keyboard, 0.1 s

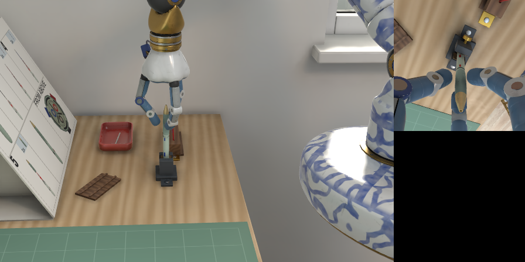R -52 489 1068, -1 100 0, 100 1 -3, 20, tips 0 -18 146, 16 9 147, -16 8 147. Camera 616, 1 43 90, 100 -2 0

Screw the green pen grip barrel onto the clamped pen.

> x9
